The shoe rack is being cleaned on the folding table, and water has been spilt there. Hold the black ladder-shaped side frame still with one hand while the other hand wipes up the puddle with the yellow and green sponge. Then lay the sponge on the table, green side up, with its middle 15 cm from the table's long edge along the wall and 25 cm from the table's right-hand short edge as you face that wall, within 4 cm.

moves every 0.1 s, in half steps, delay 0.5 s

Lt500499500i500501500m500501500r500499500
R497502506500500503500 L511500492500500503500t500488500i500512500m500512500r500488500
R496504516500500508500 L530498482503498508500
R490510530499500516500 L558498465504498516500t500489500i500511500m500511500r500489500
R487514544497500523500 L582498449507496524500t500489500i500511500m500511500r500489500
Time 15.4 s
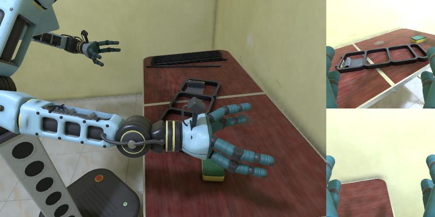C536 R536580323600507498497511401112t519434631i519566631m481566631r481434631e409552335 L432595485589507456455513411112t519566631i519434631m481434631r481566631e321551488

R484518555497500528500 L602498435508496528500t500489500i500511500m500511500r500489500
R483520562499500533500 L612494431508494531500t500489500i500511500m500511500r500489500e598476581
R482520566497500534500 L613494429508494531500t500489500i500511500m500511500r500489500e631448603
R482522564497500534500 L608494432508494531500t500490500i500511500m500511500r500489500
R483520562497500534500 L602498435508496531500t500496500i500509500m500509500r500491500
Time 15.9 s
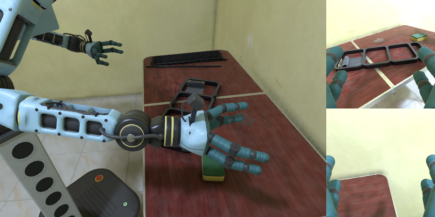C536 R535581327599513497496511401112t519434631i519566631m481566631r481434631e408552336 L439595481589513457455512411092t519554631i519446631m481446631r481554631e323552489

R483522562497500534500 L602502438511496534500t500496500i500504500m500504500r500496500e706394554
R483522565497500534500 L606504436513496535500t500499500e706396514
R480522565497500534500e516520516 L609502434514496537500t500494499i500506499m500506499r500494499e699402476
R480520565497498534500e521520513 L609498431513494535500t500498499i500503499m500503499r500497499e684408444
R482520561499498533500e527522513 L608496429511494534500t500494499i500510499m500510499r500490499e668412417
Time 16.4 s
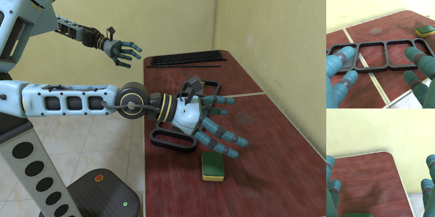C536 R531586341593537496493507400112t519434631i519566631m481566631r481434631e404553341 L464594465586534461457506410060t519537631i519461631m481461631r481539631e347546506

R483518554499500530500e528524517 L596496435508494531500t500502500i500499500m500499500r500501500e643420403
R487514544499500524500 L578494445507496524500e612434402
R490508530500500517500 L552492462504498516500e574452424
L527492479503498508500e535472456
Le511488483
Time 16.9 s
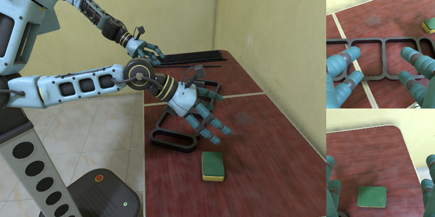C536 R527592356580560495492502400112t519434631i519566631m481566631r481434631e406557346 L489595451575558468459502409049t519532631i519467631m481467631r481533631e390526508

hold
L496500499
hold
hold
hold
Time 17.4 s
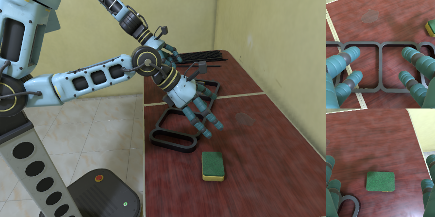C536 R524595363570571494492500400112t519434631i519566631m481566631r481434631e411561349 L503595441566570472461501408052t519534631i519466631m481466631r481534631e413513490

R496496499 L494498497
hold
L494498500
hold
hold
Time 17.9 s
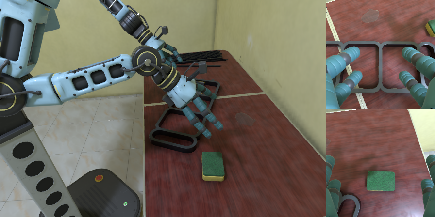C536 R524595363570571495492500400112t519434631i519566631m481566631r481434631e411561349 L503595441566570473461501408052t519534631i519466631m481466631r481534631e413513489

hold
R497502500e501508501 L497500500e501500499
R497510500e501518501 L497510500e501508499
R497524500e501530501 L497524500e501524499
R497540500e501540501 L497540500e501540499
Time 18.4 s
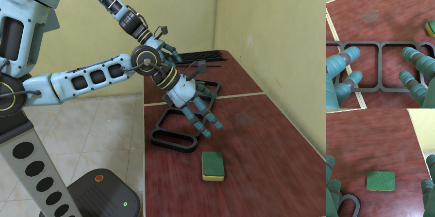C536 R524594363570571495492500400112t519434631i519566631m481566631r481434631e411560349 L503595441566570473461501408052t519534631i519466631m481466631r481534631e413513490

R497554500e500548503 L497554500e500554497
R497558500e500552503 L497558500e500560497
R497556500e500552503 L497558500e499558499
R497552500e501550501 L497552500e500554500
R497548500e500550500 L497548500e500550500
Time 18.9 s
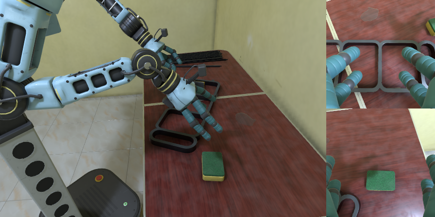C536 R524597363570571495492500400112t519434631i519566631m481566631r481434631e411563349 L503598441566570473461500408052t519534631i519466631m481466631r481534631e413515490

R497546500e501550499 L497546500e500548500
R497548500e501550499 L497548500e501550499
R497546500e503550500 L497546500e501548499
R497548500e501550501 L499548499e501550499
R497546500e503550500 L499546499e500548500
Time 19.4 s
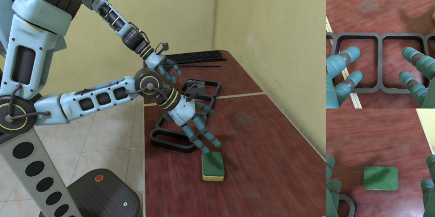C536 R524610363570571494492500400112t519434631i519566631m481566631r481434631e411574350 L503611441566570472461500408052t519534631i519466631m481466631r481534631e413528489

R499544501e503552500 L497546500e500546500
R499536501e503552497 L497538500e500538503
R497524500e503538497 L497524500e500526503
hold
hold
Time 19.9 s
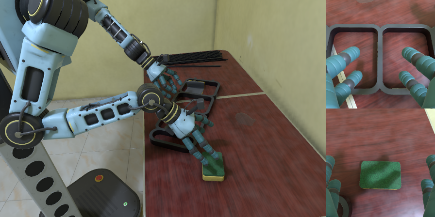C536 R524622363570571494492500400112t519434631i519566631m481566631r481434631e411585349 L503622441566570473461501408052t519534631i519466631m481466631r481534631e413539489

hold
hold
hold
R513514499499502501500t500502501i500497501m500497501r500503501 L504516499t500489500i500510500m500510500r500490500
R527530499499504504500t500506502i500491503m500491503r500509503 L513534496t500497500i500505500m500505500r500495500e507536479
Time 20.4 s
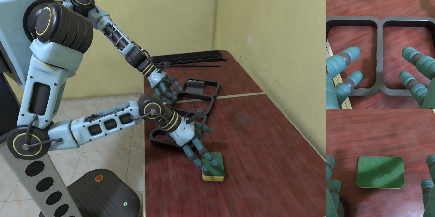C536 R524628363570571495492500400112t519434631i519566631m481566631r481434631e411595349 L503628441566570473461500408052t519534631i519466631m481466631r481534631e413546490

R533544499500506506500t500502501i500496501m500496501r500504501 L517550494497500500500t500497500e507548470
R531548500t500506502i500491503m500491503r500509503 L520554494t500495500i500505500m500505500r500495500e506552466
R520546500t500509502i500486503m500486503r500514503 L513548496t500496499i500504499m500504499r500496499e506548469
R510544499t500498498i500505498m500505498r500495498 L507542496t500493499i500511498m500511498r500489498e500544475
R503542497500500500500 L503538497501500499500t500499500i500502500m500502500r500498500e497540477
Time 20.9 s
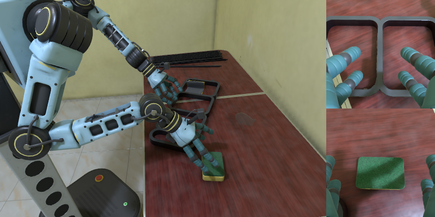C536 R525629363570571494491500400112t519435632i519565632m481565631r481435632e411595349 L503630441566570473461501408044t519530631i519469631m481469631r481531631e413547489

R501540499m500512496r500488496 L501536499t500495500i500507499m500507499r500493499e497534477
R500528500m500508497r500494498 L500524500t500499500i500501500m500501500r500499500e499522484
Ri500502499r500498499 Lt500500501i500498501m500498501r500502501e499512493
Rm500501500
Rm500498501
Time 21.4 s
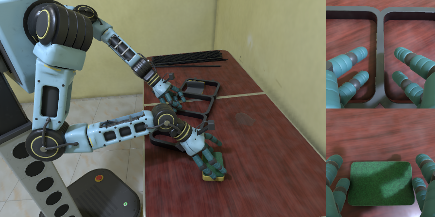C536 R531640363568573492489500401099t519441633i519556634m481557634r481444634e418599351 L507641440566569471461499408030t519524630i519478630m481478630r481522630e415557483

hold
hold
R504498501500508500500t500498500i500502500m500501500r500498500
R511498503500514500500m500501500
R516498501r500499500
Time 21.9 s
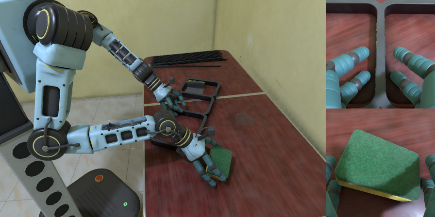C536 R531645363568573492489500401112t519436631i519564631m481567630r481435631e419599352 L508645440566569472461500408029t519523631i519478631m481478631r481522631e414562480

R518498499
hold
R506498497
hold
hold
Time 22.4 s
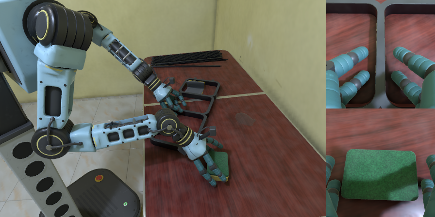C536 R532645363568573490485500401112t519434631i519566631m481566631r481434631e420600355 L507645440566569472461500408031t519523631i519477631m481477631r481523631e414562480

hold
hold
Rt500506500i500494500m500494500r500506500 Lt500494500i500505500m500505500r500495500
Rt500513500i500488500m500488500r500512500
Rt500513500i500488500r500512500 Lt500494500i500505500m500505500r500495500
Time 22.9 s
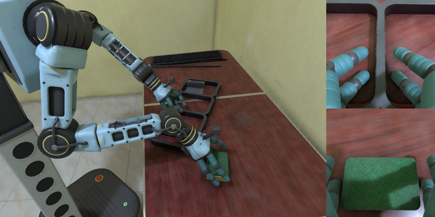C536 R535645363567573488483500401112t519434631i519566631m481566631r481434631e423601356 L507645440566569472461500408031t519523631i519477631m481477631r481523631e414562480

Rt500512500i500489500m500489500r500511500 Lt500494500i500505500m500505500r500495500
Rt500505500i500496500m500496500r500504500 Lt500494500i500505500m500505500r500495500
Rt500504500i500496500m500496500r500504500 Lt500494500i500505500m500505500r500495500
Ri500496500m500496500r500505500 Li500505500m500505500r500495500
Li500505500m500505500r500495500
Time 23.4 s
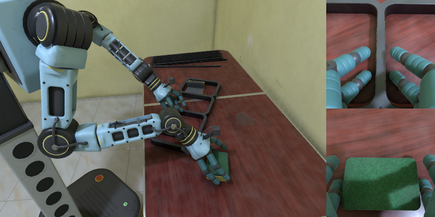C536 R535645363567573488483500401106t519440631i519562631m481561632r481439631e423601356 L508645440566569472461500408024t519519631i519479631m481479631r481521631e414562480

Rm500495500r500504500 Lt500496498i500505498m500505498r500495498
Rt500505501i500496501m500494501r500506501 Lt500493497i500509496m500510496r500490496
Rt500509500i500489500m500487501r500513501 Lt500499500i500501500m500503499r500497499
Rt500512500i500484500m500483501r500518501 Lt500502501m500503500r500496500
Ri500488500m500486501r500514501 Lm500504500
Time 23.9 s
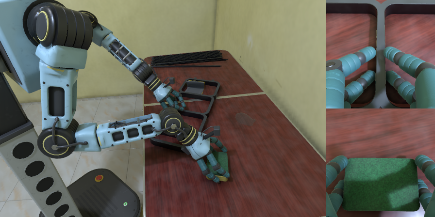C536 R535645363567573488483500401084t519451631i519551631m481553631r481448631e423601356 L508645440566569472461500408009t519511631i519486631m481486631r481514631e414562480

Rm500488500r500511500
Rt500504499i500497499r500509499 Lm500506499r500495499
Ri500500499m500492499r500507499 Lr500494498
Rt500502500 Lm500506498
Lm500507498r500493498
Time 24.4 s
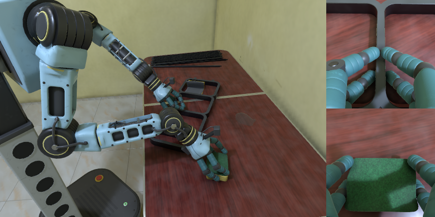C536 R535645363567573488483500401063t519460631i519540632m481547632r481455632e423601356 L507645440566569472461500408002t519509631i519491630m481487632r481513632e414562480

R499494501i500501500m500494500r500505500 Lm500507497
R500478503i500501500 Lm500508497r500492497
R507456507m500494500r500504500
R524444518500496500500i500501500m500494500e533508493 Lr500491497
R545442534500490500500i500501500e557512492 Lm500509496r500491496
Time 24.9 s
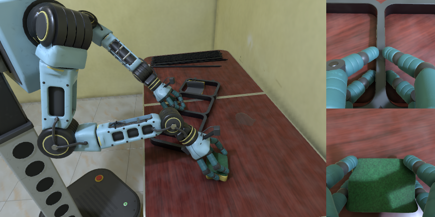C536 R535645363567573488483500401057t519464630i519537631m481545631r481457631e423601356 L507645440566569472461500408004t519510631i519490631m481487632r481513632e414562480

R568460551500480500500m500494500e581514490
R585480565500472500500i500501500e596510494 Lm500510496r500490496
R593492571500468500500e605506497
R598498572500468500500e607500503 Lm500511496r500489496
R598498572501468499500i500501500e607494509
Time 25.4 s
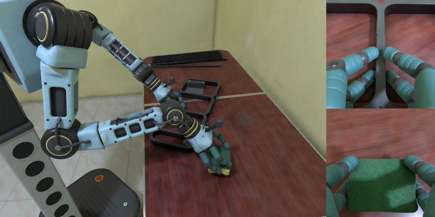C536 R538637365567573489484500401058t519464631i519538631m481546631r481455631e425602356 L507645440566569472461500408004t519510631i519490631m481488632r481512632e414562480

R598500572501468499500e607486511 Lm500511495r500489495
R595500572501466499500 Lm500512495r500488495
R593502571501468499500
R588510565501476499500 Lm500512495r500487495
R579516559 Lm500513495
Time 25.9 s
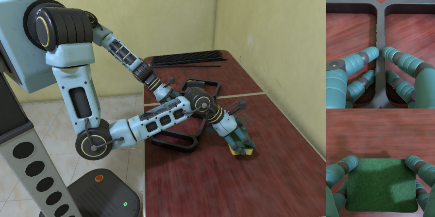C536 R558634380568574503505499400058t519464631i519539631m481547631r481455631e446604355 L508645440566569472461500408004t519510631i519490631m481488632r481512632e414562480

R564520550
R549520541 Lr500486494
R528512525 Lm500514494
hold
Lr500485494
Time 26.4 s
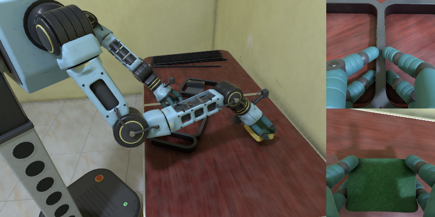C536 R580636397565573518527500404059t519464631i519539631m481547631r481455631e469600360 L508645440566569472461500408004t519510631i519490631m481488632r481512632e414562480

Lm500515493
R497500500 Lr500484493
Lm500516493
R497500500
R496512507
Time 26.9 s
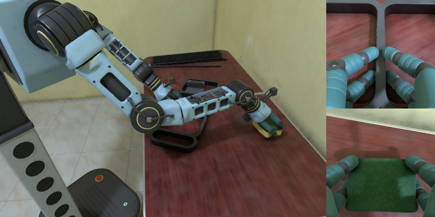C536 R588639403565573519528500404059t519464631i519539631m481547631r481455631e479595368 L508645440566569472461500408004t519510631i519490631m481488632r481512632e414562480

R493528516 Lm500517493r500483493
R490532527
R486526537 Lr500482492
R483514548 Lm500518492
R480506557
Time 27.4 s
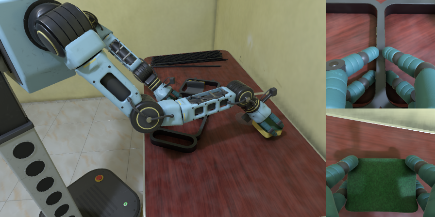C536 R588639403566573519528500404059t519464631i519539631m481547631r481455631e479595368 L508645440566569472461500408004t519510631i519490631m481488632r481512632e414562480

R479502564m500494501
R479500566 Lr500481491
R479500566 Lm500519491
R477500565e499496533
R476500564
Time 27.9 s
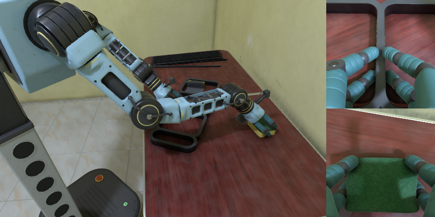C536 R586645411566573519528500404059t519464631i519539631m481547630r481455631e479596373 L508645440566569472461500408004t519510631i519490631m481488632r481512632e414562480

R472500559 Lm500520491r500480491
R458500537 Lr500480490
R446500508
R451500479 Lm500520490r500479490
R466500460 Lm500521490
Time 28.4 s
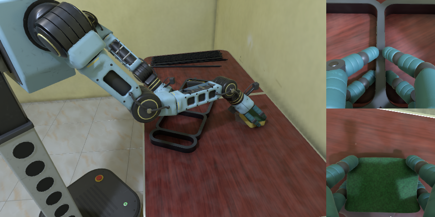C536 R582645426566573519528500404059t519464631i519540631m481549631r481455631e477596381 L508645440566569472461500408004t519510631i519490631m481488632r481512632e414562480

R489500446
R504502436 Lr500478489
R514502432
R517500432 Lm500522489
R517500432e511496458
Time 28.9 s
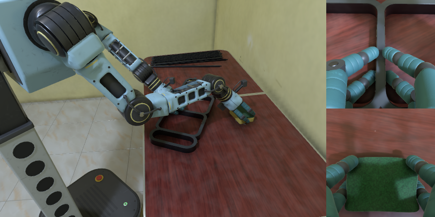C536 R573645429566573519528500404059t519464631i519540631m481548631r481455631e471599382 L508645440566569472461500408004t519510631i519490631m481488632r481512632e414562480

R517498432 Lr500477489
R517494432 Lm500523489r500477488
R517484435
R514470443 Lm500523488
R511460458 Lr500476488
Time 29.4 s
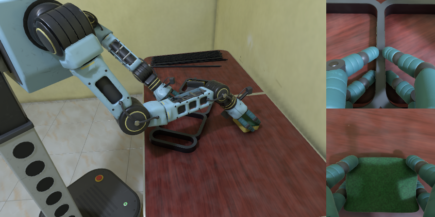C536 R575645416566573520528500404059t519464631i519540631m481547631r481455631e469601374 L508645440566569472461500408004t519510631i519490631m481488632r481512632e414562480

R506468475 Lm500524488
R501480487
Lr500476487
Lm500524487r500475487
Lm500525487
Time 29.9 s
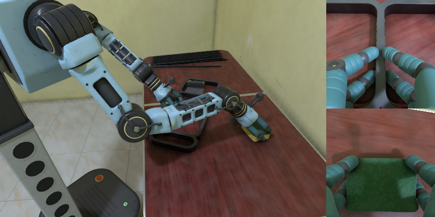C536 R578643403566573519528500404059t519464631i519540631m481547631r481455631e471599365 L508645440566569472461500408004t519510631i519490631m481488632r481512632e414562480

R497498503
R489504514
R479508527 Lr500474486
R470512538
R469514542 Lm500526486
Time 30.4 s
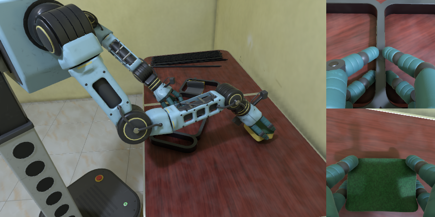C536 R579639400566573519528500404059t519464631i519540631m481547631r481455631e471599362 L508645440566569472461500408004t519510631i519490631m481488632r481512632e414562480

R469514542
R469514542
R469514542 Lr500473485
R470514544e487506518 Lm500527485
R479512541
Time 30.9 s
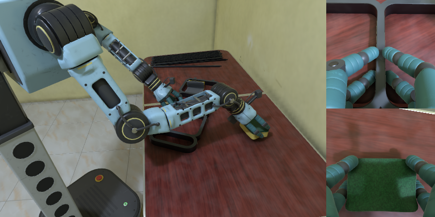C536 R576641405566573519528500404059t519464631i519540631m481547631r481455631e469600364 L508645440566569472461500408004t519510631i519490631m481488632r481512632e414562480

R494510537
R520508531
R545506525 Lr500472484
R561502521 Lm500528484
R566502518
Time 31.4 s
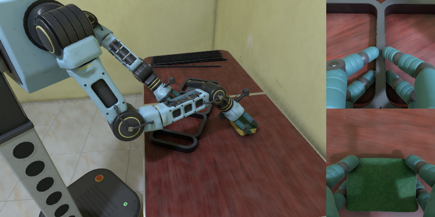C536 R570644413566573519528500404059t519464631i519540631m481547631r481455631e465602369 L508645440566569472461500408004t519510631i519490631m481488632r481512632e414562480

R562502523
R552502530 Lr500471483
R527502544
R500502554 Lm500529483
R475502554
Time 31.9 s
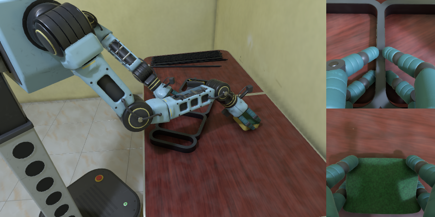C536 R577645421566573519528500404059t519464631i519540631m481548631r481455631e471600376 L507645440566569472461500408004t519510631i519490631m481489632r481511632e414562480

R460502542
R445502521 Lr500470483
R436502499 Lm500530483
R431502484e443536466 Lr500470482
R429502480 Lm500530482
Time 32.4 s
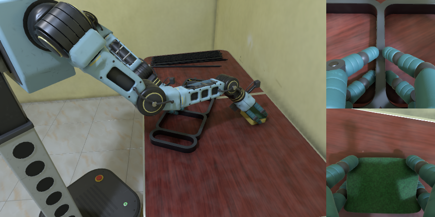C536 R585645430566573519528500404059t519464631i519540631m481548631r481456631e481593384 L508645440566569472461500408004t519510631i519490631m481489632r481511631e414562480

R436490482
R446476483 Lr500469482
R456456487 Lm500531482
R459442487 Lr500469481
R452446486
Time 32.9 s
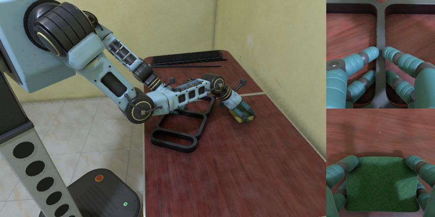C536 R572645432566573519528500404059t519464631i519540631m481548631r481455631e471598383 L508645440566569472461500408004t519510631i519490631m481489632r481511632e414562480

R448460484 Lm500531481
R462478487
Lr500468481
Lm500532480
Lr500468480
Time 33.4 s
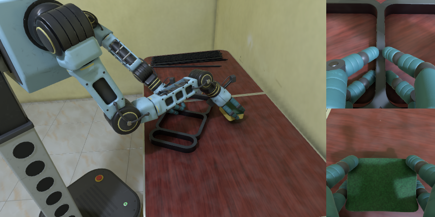C536 R561637429566573519528500404059t519464631i519540631m481548631r481455631e461603378 L508645440566569472461500408004t519510631i519490631m481489632r481511631e414562480

R497498500
hold
Lr500467480
Lm500533480
R496498501 Lr500467479
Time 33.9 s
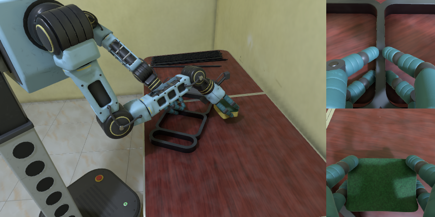C536 R556634427566573519528500404059t519464631i519540631m481548631r481455631e456605375 L508645440566569472461500408004t519510631i519490631m481489631r481511632e414562480

hold
Lm500533479
hold
Lr500466479
Lr500466478
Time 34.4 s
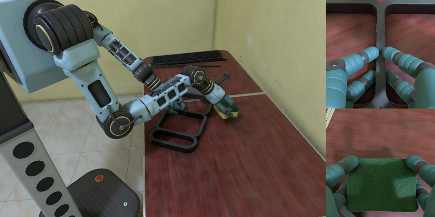C536 R555634427566573519528500404059t519464631i519540631m481548631r481455631e456605375 L508645440566569472461500408004t519510631i519490631m481489631r481511632e414562480

R504498490 Lm500534478
R514498475e514498480
R527502453
R540504432
R550504417
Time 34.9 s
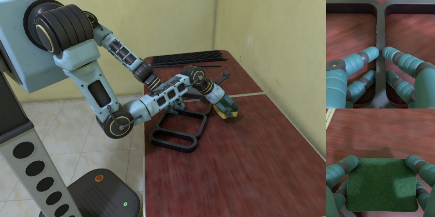C536 R555634427566573519528500404059t519464631i519540631m481548631r481455631e455605375 L508645440566569472461500408004t519510631i519490631m481489631r481511631e414562480

R554504410 Lr500465477
R554504407 Lm500535477
R555504405e537482455
R557504407e540480455
R557504407
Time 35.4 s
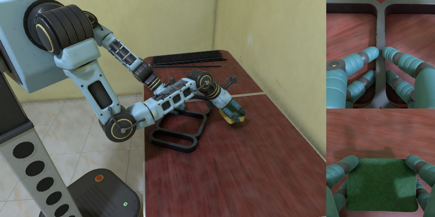C536 R560635420565573519528500404059t519464631i519540631m481548631r481455631e458604371 L508645440566569472461500408004t519510631i519490631m481489631r481511631e414562480

R552504411
R548506415 Lr500464476
R538512431 Lm500536476
R528518449
R517526469
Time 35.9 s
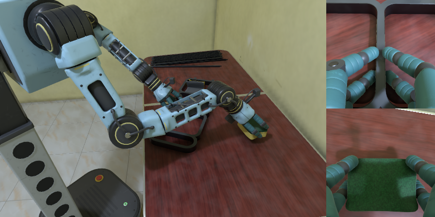C536 R574637397565573520528500404059t519464631i519540631m481548631r481455631e466601361 L508645440566569472461500408004t519510631i519490631m481489631r481511631e414562480

R508532483
R503528492
R499516496
hold
hold
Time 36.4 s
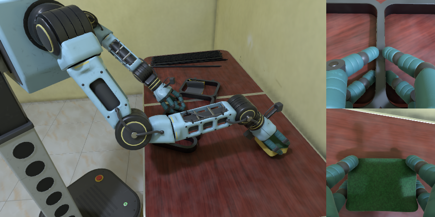C536 R584640381565573520528500404059t519464631i519540631m481548631r481455631e473597355 L508645440566569472461500408004t519510631i519490631m481489631r481511631e414562480

hold
Rt500499500r500505500 Lt500507500i500494500m500530478r500470478
Rt500492501i500506501m500499501r500499501 Lt500518500i500482500m500518484r500482484
Rt500480502i500518502m500510502r500487502 Lt500520500i500480500m500513487r500487487
Rt500472500i500524500m500517500r500481500 Lm500509490r500491490
